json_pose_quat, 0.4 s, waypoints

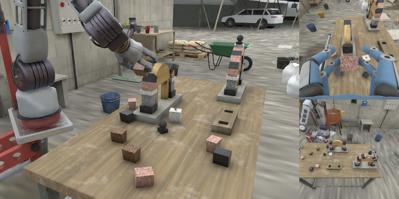R 624 -311 244, 73 41 -55, 49 -87 -1, 66, tips 18 -41 146, 18 41 146, -18 28 146, -18 -28 146. Base. Camera 174 -1028 423, 52 78 -35, 83 -56 0
{"arm": {"position": [0.624, -0.311, 0.244], "rotation": [0.123, -0.852, -0.222, -0.458], "gripper": 0.066, "thumb": [0.018, -0.041, 0.146], "index": [0.018, 0.041, 0.146], "middle": [-0.018, 0.028, 0.146], "ring": [-0.018, -0.028, 0.146]}, "base": [0.000, 0.000, 0.000]}

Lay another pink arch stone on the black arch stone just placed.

{"arm": {"position": [0.686, -0.270, 0.264], "rotation": [0.154, -0.784, -0.207, -0.564], "thumb": [0.018, -0.041, 0.147], "index": [0.018, 0.040, 0.146], "middle": [-0.018, 0.012, 0.141], "ring": [-0.018, -0.011, 0.141]}}
